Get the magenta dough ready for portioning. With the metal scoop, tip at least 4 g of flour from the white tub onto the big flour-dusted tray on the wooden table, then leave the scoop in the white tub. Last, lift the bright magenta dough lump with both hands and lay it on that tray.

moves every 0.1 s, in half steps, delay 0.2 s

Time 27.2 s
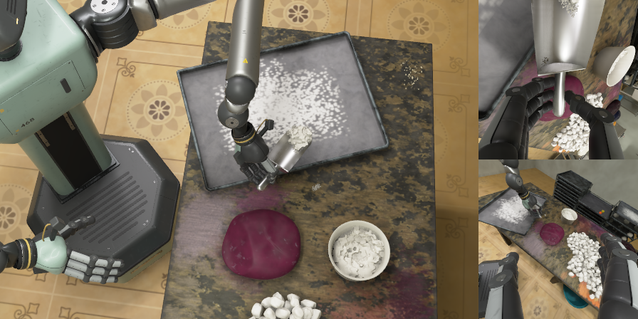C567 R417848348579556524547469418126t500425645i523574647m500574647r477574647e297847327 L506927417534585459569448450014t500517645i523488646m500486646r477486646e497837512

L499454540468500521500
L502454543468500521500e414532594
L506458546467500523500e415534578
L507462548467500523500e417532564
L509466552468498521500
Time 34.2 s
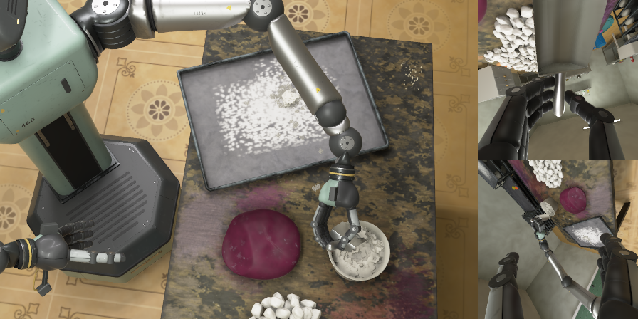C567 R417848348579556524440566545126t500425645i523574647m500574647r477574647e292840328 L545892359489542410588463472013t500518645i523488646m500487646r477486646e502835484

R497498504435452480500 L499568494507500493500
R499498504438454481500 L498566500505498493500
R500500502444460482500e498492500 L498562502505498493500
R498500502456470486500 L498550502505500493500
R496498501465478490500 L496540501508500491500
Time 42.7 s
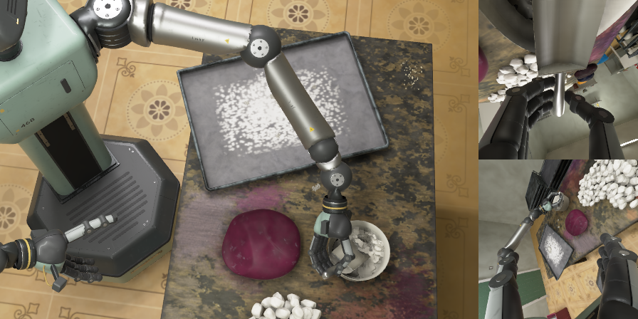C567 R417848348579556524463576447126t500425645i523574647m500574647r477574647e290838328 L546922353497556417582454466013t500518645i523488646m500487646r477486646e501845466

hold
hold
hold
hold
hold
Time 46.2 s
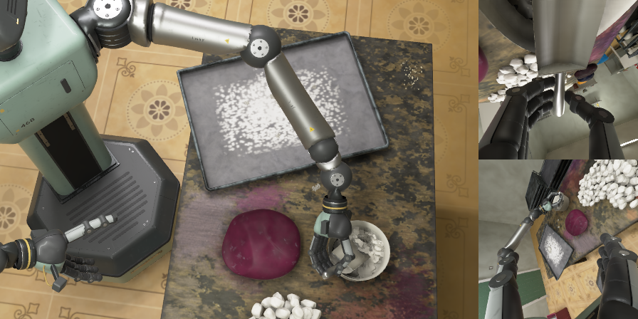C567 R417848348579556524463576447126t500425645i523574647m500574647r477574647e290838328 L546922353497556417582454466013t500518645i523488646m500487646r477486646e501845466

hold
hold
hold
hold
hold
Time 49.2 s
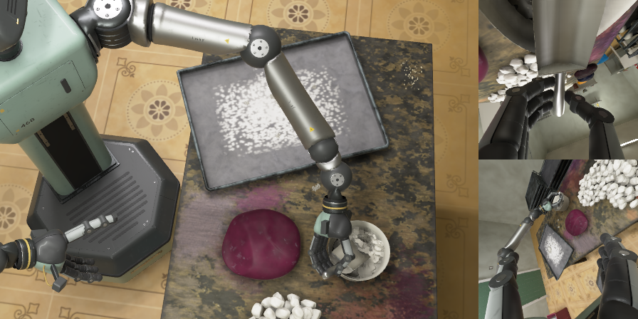C567 R417848348579556524463576447126t500425645i523574647m500574647r477574647e290838328 L546922353497556417582454466013t500518645i523488646m500487646r477486646e501845466

hold
L502498502498500502500
L503498505497500504500
R498498502 L505502507495500505500
L506504509
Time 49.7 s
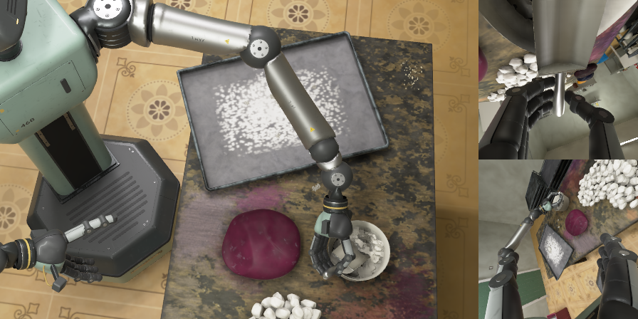C567 R417848348579556524463576447126t500425645i523574647m500574647r477574647e290838328 L546922353497555416582454467013t500518645i523488646m500487646r477486646e501846466

L506510509502500498500
L505510507507500493500
L503512505510500490500
L501510504510500488500
L499508504510500488500
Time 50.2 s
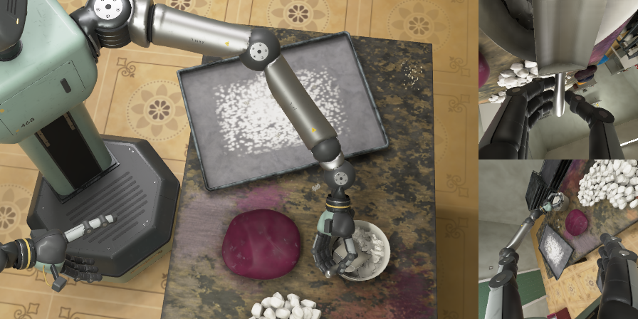C567 R417848348579556524463576447126t500425645i523574647m500574647r477574647e290838328 L548925354497556417582454466013t500518645i523488646m500487646r477486646e500848465

L499510506512500488500
L499510504512500488500e498496489
L498508502512500488500e498498489
L498504502512500488500e498494487
L498504502513500486500
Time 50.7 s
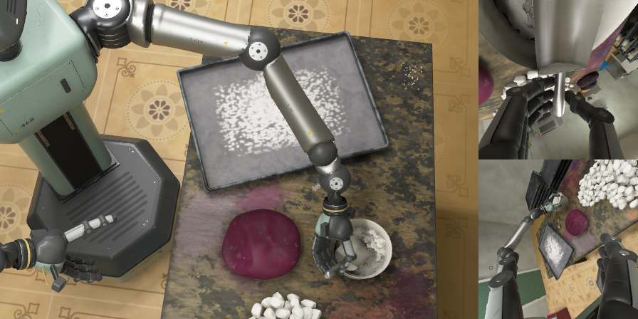C567 R417848348579556524463576447126t500425645i523574647m500574647r477574647e290838328 L548928355504564423576449461013t500518645i523488646m500487646r477486646e500845464

L494502497511500486500
L491502494513500486500e495492483
L491500494515500484500e495496483
L489500492515500484500
L487502492515500484500
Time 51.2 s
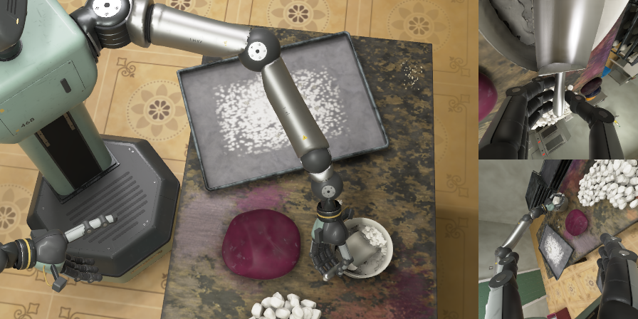C567 R417848348579556524463576447126t500425645i523574647m500574647r477574647e290838328 L548930354512572431570445454013t500518645i523488646m500487646r477487646e500842461

L486502489515500482500
L484502489516500481500
L484502489518500481500
L486500489520500479500i500517492r500518492e488498457
L486496487522500478500e484500452
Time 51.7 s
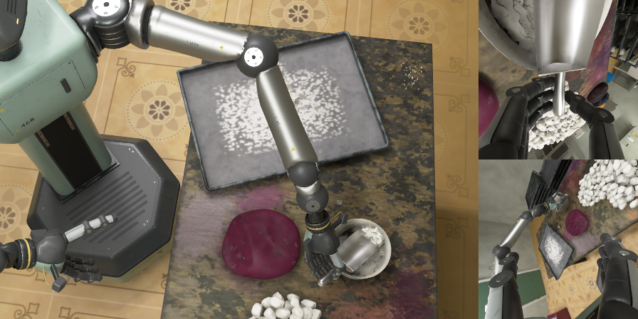C567 R417848348579556524463576447126t500425645i523574647m500574647r477574647e290838328 L545931352524578442561441446013t500518645i523488646m500487646r477487646e499839456

L486490489523498476500e482496452
L486482489523498476500e478494453
L487482492518500479500
L491488496513500486500
L496492499507500493500
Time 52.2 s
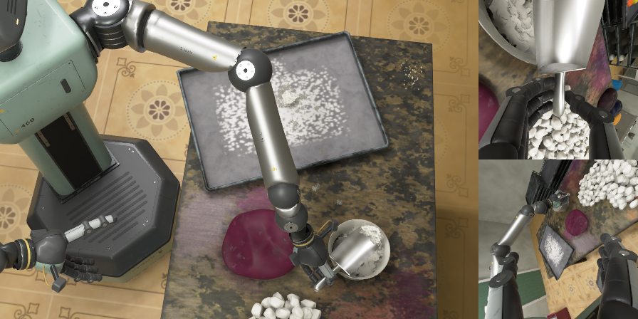C567 R417848348579556524463576447126t500425645i523574647m500574647r477574647e290838328 L542930349541581458549442435013t500518645i523488646m500487646r477487646e495837445

hold
L499496504500500498500
hold
hold
L498498502
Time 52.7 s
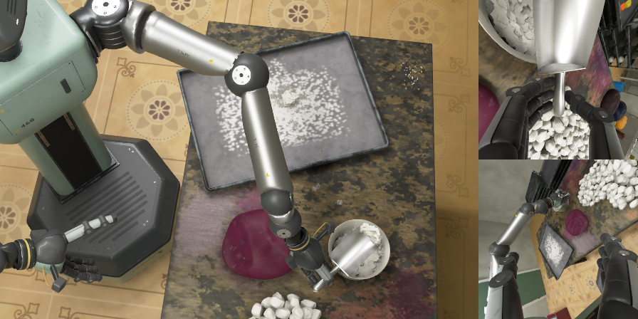C567 R417848348579556524463576447126t500425645i523574647m500574647r477574647e290838328 L541929348544581462546443432013t500518645i523488646m500487646r477487646e493835442

hold
hold
hold
hold
L494498511500498500500
L488498522
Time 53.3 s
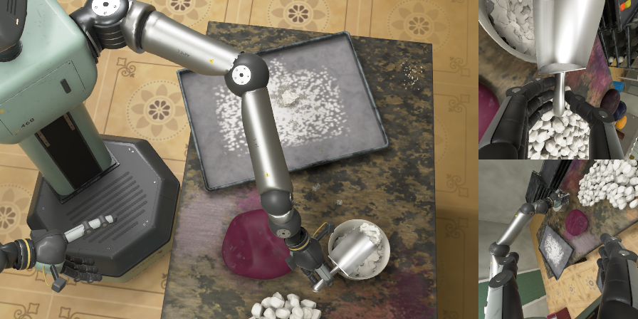C567 R417848348579556524463576447126t500425645i523574647m500574647r477574647e290838328 L541929348545581462546442432013t500518645i523488646m500487646r477487646e493835442

L480496543500496502500
L470496562499492506500
L461498578497490506500
L455498589497490506500
L453496591497490508500
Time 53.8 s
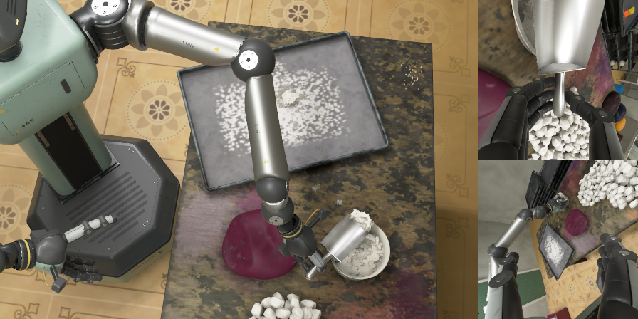C567 R417848348579556524463576447126t500425645i523574647m500574647r477574647e290838328 L536929358544582463551443435013t500518645i523488646m500487646r477487646e497834450

L453498591499488508500e513492572
L455500591499488508500e510492567
L454498593499488508500
L454500593499488506500
L457498592499490506500
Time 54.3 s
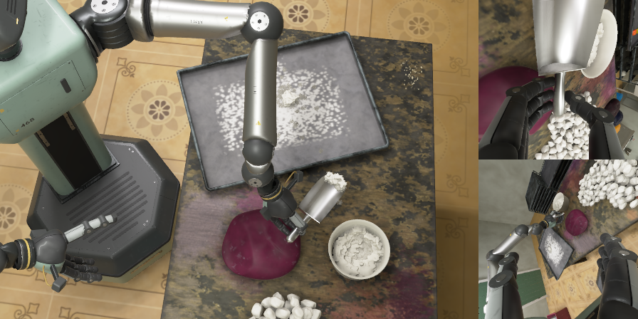C567 R417848348579556524463576447126t500425645i523574647m500574647r477574647e290838328 L524929383542583465561445443013t500518645i523488646m500487646r477487646e502831472

L457498592497490508500
L460494586494490509500
L466486573490492510500
L474476562484492511500
L485466548475496514500
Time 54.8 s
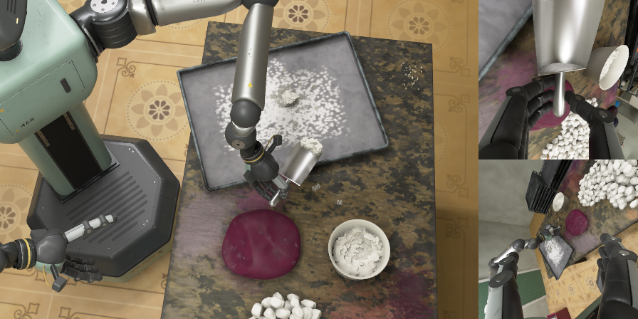C567 R417848348579556524463576447126t500425645i523574647m500574647r477574647e290838328 L512928407539585465570448452013t500518645i523488646m500487646r477487646e501833496

L495456540469498517500
L499452536466498518500
L501452539465498516500
L503454541465500516500
L506456544465500516500
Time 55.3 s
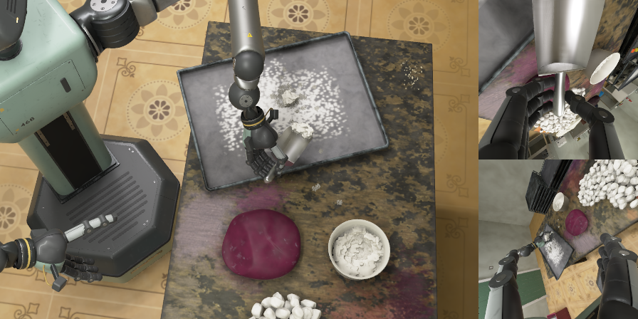C567 R417848348579556524463576447126t500425645i523574647m500574647r477574647e290838328 L510918419529578445579448468013t500518645i523488646m500487646r477487646e488840528

L507460548464498518500
L507464552464498518500
L508466554465498516500
L510468557465498516500
L512474559465500516500
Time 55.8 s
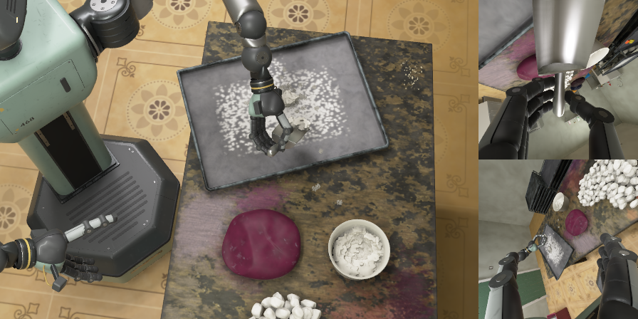C567 R417848348579556524463576447126t500425645i523574647m500574647r477574647e291838328 L512907431519560422587454486013t500518645i523488646m500487646r477487646e466847551

L511478561464500518500e441530524
L513480561464498518500
L515484564464498518500
L512488565467500516500
L514492568465500516500
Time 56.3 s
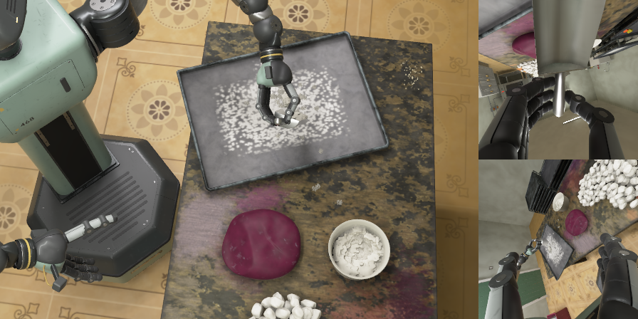C567 R417848348579556524463576447126t500425645i523574647m500574647r477574647e291838328 L516901447513533407594466501013t500518645i523488646m500487646r477487646e448854560

L514496570465498516500
L514500570465498516500
L514504568465498516500
L514510568464500518500
L514514568467500516500e490564476
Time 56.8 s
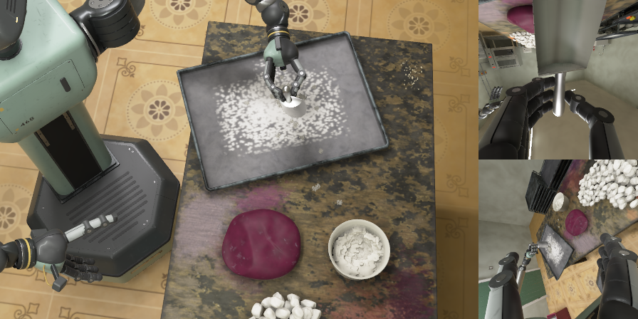C567 R417848348579556524463576447126t500425645i523574647m500574647r477574647e291838328 L520899466511503401598483511013t500518645i523488646m500487646r477487646e439863561

L514516570467498516500
L514520568464498518500
L512526565464498518500
L512524559469498515500
L509522548474498511500
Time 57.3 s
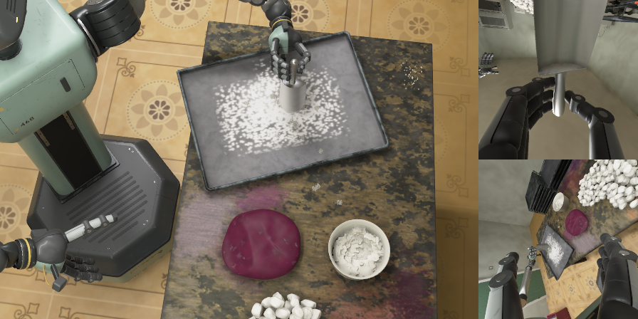C567 R417848348579556524463576447126t500425645i523574647m500574647r477574647e291838328 L524904485514473405599504514013t500518645i523488646m500487646r477486646e437879555

L504516533482500509500
L501508518489500504500
L499500508
L498498502498500500500
hold
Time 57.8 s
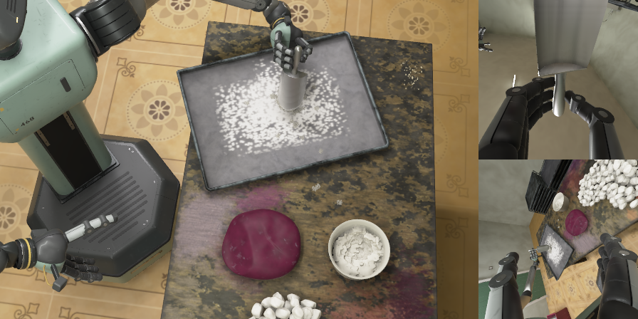C567 R417848348579556524462576447126t500425645i523574647m500574647r477574647e291838328 L526909495518458411598515513013t500518645i523488646m500487646r477486646e439888548

hold
hold
hold
L498496500
hold
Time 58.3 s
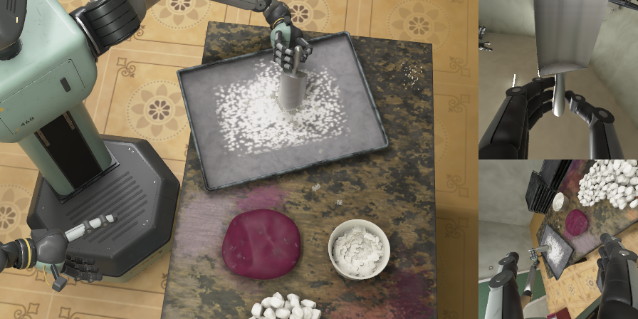C567 R417848348579556524463576447126t500425645i523574647m500574647r477574647e291838328 L526909495518458411598515513013t500518645i523488646m500487646r477486646e439888547

hold
hold
hold
hold
hold
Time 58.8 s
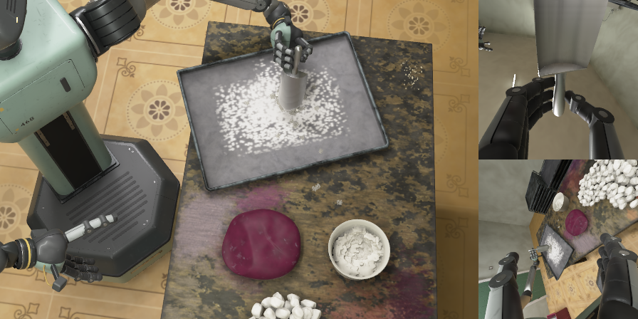C567 R417848348579556524462576447126t500425645i523574647m500574647r477574647e291838328 L526909494518458411598515513013t500518645i523488646m500487646r477486646e439888547

hold
hold
hold
hold
hold
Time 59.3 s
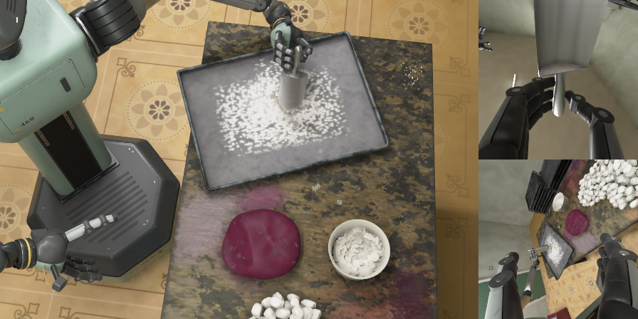C567 R417848348579556524463576447126t500425645i523574647m500574647r477574647e291838328 L526909494518458411598515513013t500518645i523488646m500487646r477486646e439888548

hold
hold
L498496500
L500490490502500498500
L503480474509502498500
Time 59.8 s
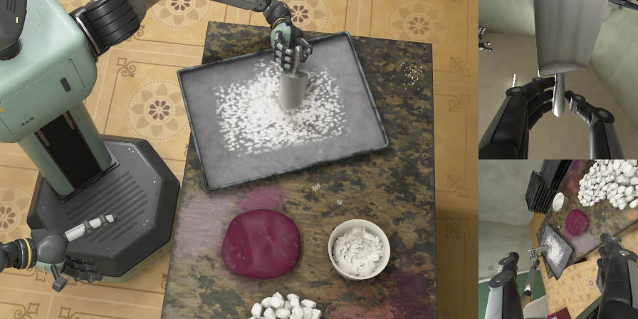C567 R417848348579556524463576447126t500425645i523574647m500574647r477574647e291838328 L526909494518458411598515513013t500518645i523488646m500487646r477486646e439888548

L505466448517504495500
L510456425526504491500
L510450412530504489500
L511448404533506488500
L510450402533506488500
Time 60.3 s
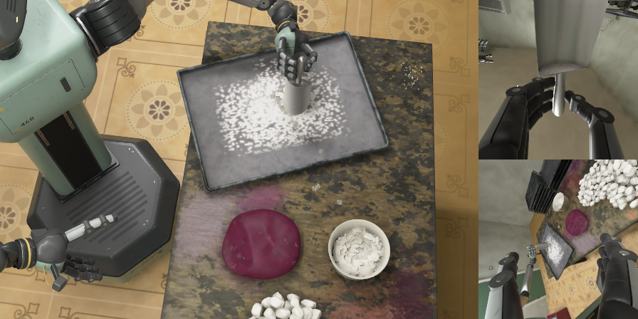C567 R417848348579556524463576447126t500425645i523574647m500574647r477574647e291838328 L529902481514471405599508512013t500518645i523488646m500487646r477486646e440884550

L510456402532506490500
L510460402530506489500e553458498
L510464400529506487500e561460489
L511472396525506486500e567464480
L511482394521508487500e573470469
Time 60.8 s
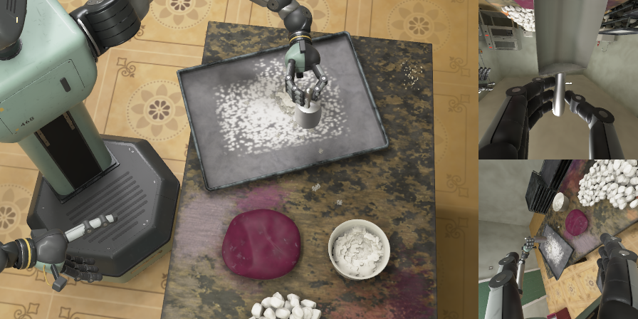C567 R417848348579556524463576447126t500425645i523574647m500574647r477574647e291838328 L532891454506498400600494506013t500518645i523488646m500487646r477486646e450871553

L513490393516508489500e577472459
L515494395514506488500e578466453
L514496399512506488500e578448449
L514496403512506488500e590404439
L512498401512506488500
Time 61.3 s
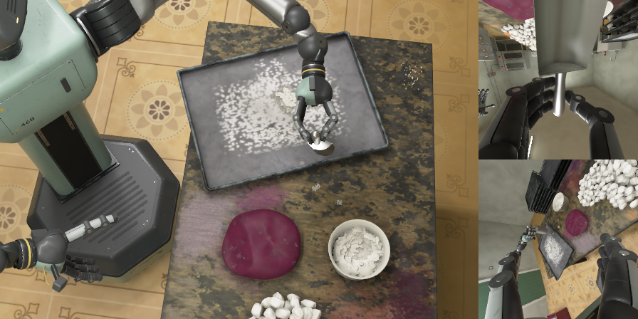C567 R417848348579556524462576447126t500425645i523574647m500574647r477574647e291838328 L536888425500515401598483497013t500518645i523488646m500487646r477487646e470862544

L509500394514508488500
L512500392512508488500e572426395
L512502392512508488500e556460396
L512504392512508488500e545482396
Re503500496 L511500394512506488500e537492399
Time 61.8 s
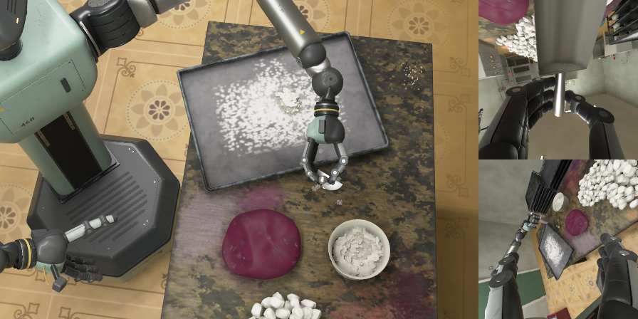C567 R417848348579556524462576447126t500425645i523574647m500574647r477574647e291838328 L540889397494527404595473487013t500518645i523488646m500487646r477487646e492837522

L511502394513506486500e529498399
L513502397513508486500
L514506401512508488500
L513510409512506488500
L506528432512504490500
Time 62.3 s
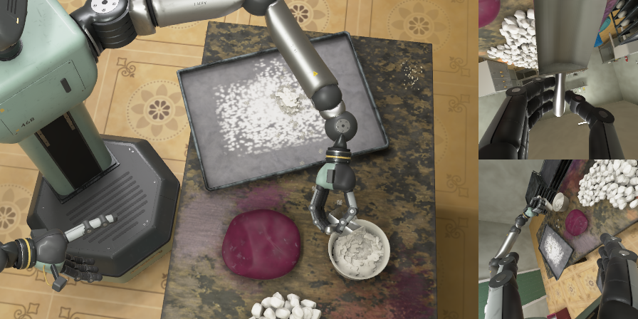C567 R417848348579556524462576447126t500425645i523574647m500574647r477574647e290838328 L544890368491538408590464476013t500518645i523488646m500487646r477487646e501834494

L502544458508502489500
L499562482506500491500
L499570496505498493500
L498568500507498493500
L496558499507500493500
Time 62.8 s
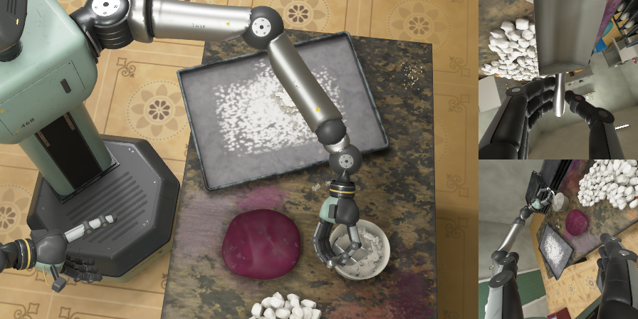C567 R417848348579556524463576447126t500425645i523574647m500574647r477574647e290838328 L546902354491547412586459470013t500518645i523488646m500487646r477487646e502837473

L498546500505500493500
L498538502506500491500
L498532502508498491500
L496530501507498493500
L496522501505500495500
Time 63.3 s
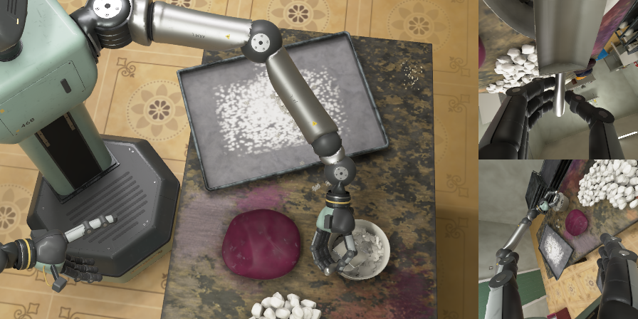C567 R417848348579556524462576447126t500425645i523574647m500574647r477574647e290838328 L546917354495552415583455467013t500518645i523488646m500487646r477487646e501844468

L498512502503500496500
L500504502
hold
hold
hold
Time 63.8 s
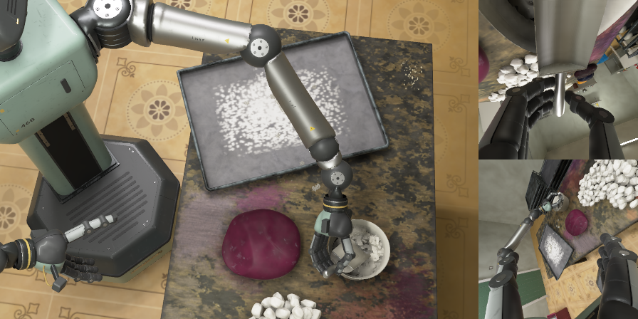C567 R417848348579556524463576447126t500425645i523574647m500574647r477574647e290838328 L546922354497555417582454466013t500518645i523488646m500487646r477487646e501845466

hold
hold
hold
hold
hold
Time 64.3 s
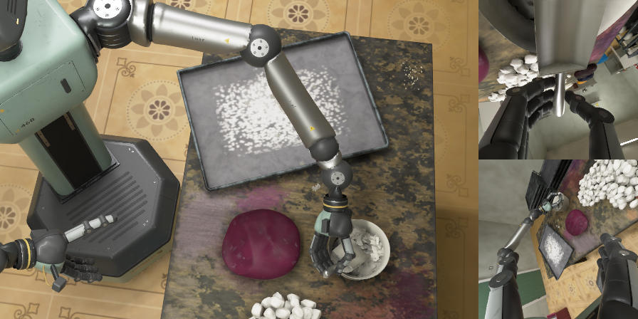C567 R417848348579556524463576447126t500425645i523574647m500574647r477574647e290838328 L546922354497555417582454466013t500518645i523488646m500487646r477487646e501845466

hold
hold
hold
hold
hold
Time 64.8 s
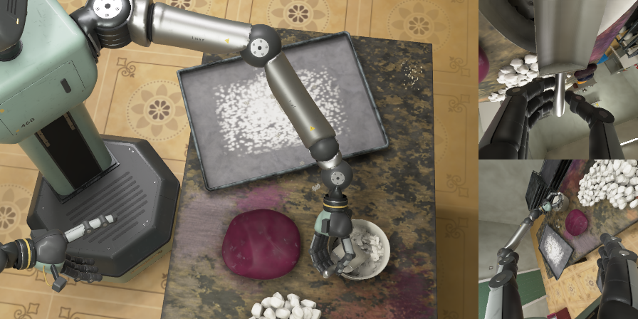C567 R417848348579556524463576447126t500425645i523574647m500574647r477574647e290838328 L546922354497555417582454466013t500518645i523488646m500487646r477487646e501845466

hold
hold
hold
hold
hold
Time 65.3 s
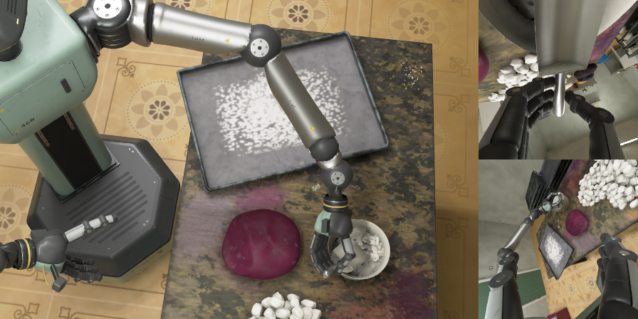C567 R417848348579556524463576447126t500425645i523574647m500574647r477574647e290838328 L546922354497555417582454466013t500518645i523488646m500487646r477487646e501845466

Li500516492r500517493
hold
hold
hold
hold
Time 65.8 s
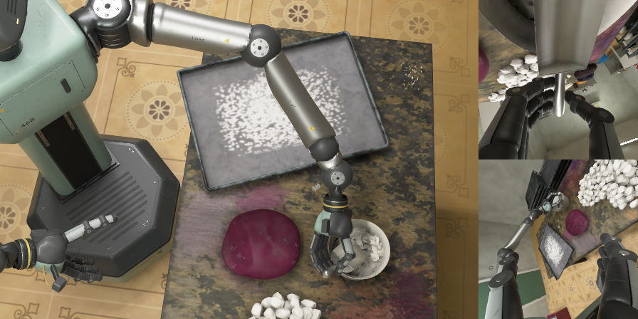C567 R417848348579556524463576447126t500425645i523574647m500574647r477574647e290838328 L546922354497555417582454466013t500518645i523488646m500487646r477486646e501845466

hold
hold
hold
hold
hold
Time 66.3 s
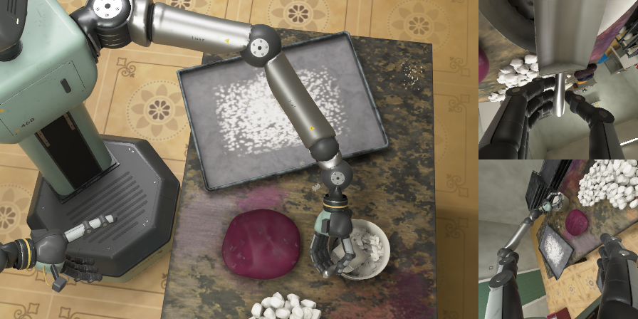C567 R417848348579556524463576447126t500425645i523574647m500574647r477574647e290838328 L546922354497555417582454466013t500518645i523488646m500487646r477486646e501845466

hold
hold
hold
hold
hold
hold
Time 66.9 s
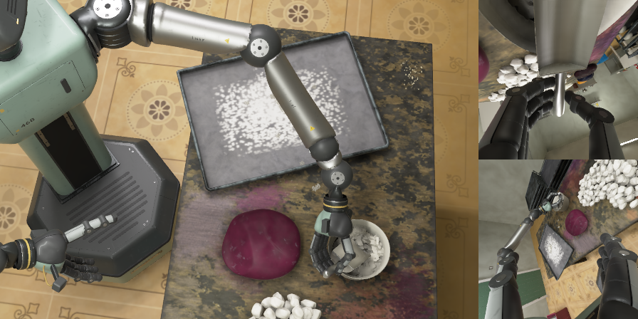C567 R417848348579556524463576447126t500425645i523574647m500574647r477574647e290838328 L546922354497555417582454466013t500518645i523488646m500487646r477486646e501845466

hold
hold
hold
hold
hold
